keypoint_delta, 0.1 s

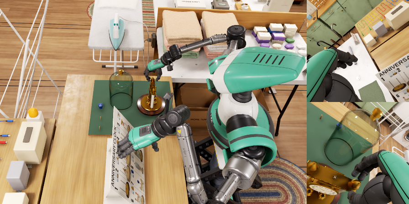R 82 1150 1240, 1 100 1, -99 1 11, 28, tips 15 26 124, 24 68 126, 6 68 125, -10 40 65, -21 39 59. L 14 843 563, 0 100 0, 100 0 4, 96, tips 15 12 123, 21 -106 124, 4 -106 125, -13 -107 122, -28 -104 102. Base. Camera 1336, 5 73 68, 100 -7 0

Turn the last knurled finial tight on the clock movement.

R500500503500500513494500479t500500500i500500499m500501500r500500500l500500500 L500501500 B500500500
